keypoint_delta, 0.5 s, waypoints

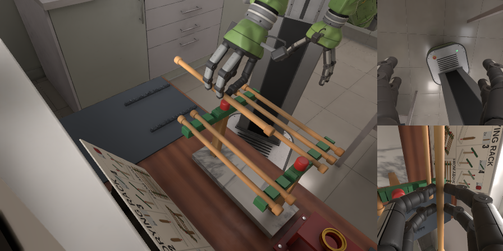R 84 340 442, -42 85 -33, -66 -53 -54, 7, tips 19 -11 146, 18 12 146, -18 11 146, -18 -12 146. L 402 438 703, -14 99 0, -67 -10 74, 126, tips 18 74 147, 18 -74 147, -18 -74 147, -18 74 147. Base. Camera 652, 4 72 69, 100 -5 0

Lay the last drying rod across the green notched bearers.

R574558433489491492499498501t500511495i500485493m500484492r500516493 L500500500 B500500500
